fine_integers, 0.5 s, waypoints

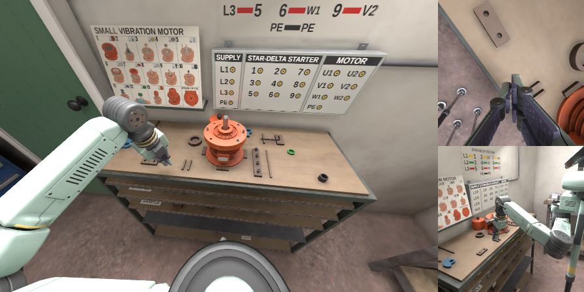R 560 264 80, 26 -1 -97, 84 -49 23, 1. Base. Head 9 43. Camera 238 13 493, 72 11 -68, 15 -99 0
55985,26409,8043,25729,15068,3340,82,0,0,0,1526,7541

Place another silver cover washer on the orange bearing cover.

58971,20526,13944,30677,2851,1218,0,-23,31,2,1521,7540
